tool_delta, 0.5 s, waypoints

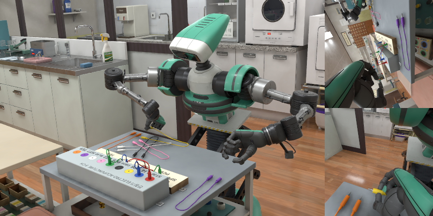R -97 640 1811, -40 85 35, 66 0 75, 0, tips 17 36 106, 19 57 108, 6 45 63, -10 42 56, -22 42 51. L 182 511 1108, -75 42 -51, 56 0 -83, 11, tips 17 -28 106, 17 -66 107, 7 -44 74, -10 -41 66, -21 -39 60. Base. Camera 676, -1 28 96, 100 5 0

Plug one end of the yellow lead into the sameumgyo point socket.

R559503420480500532500t502508496i501492496m500499501r500500500l500500500 L500500500500500500501t500500500i500500500m500500500l499500499 B500500500
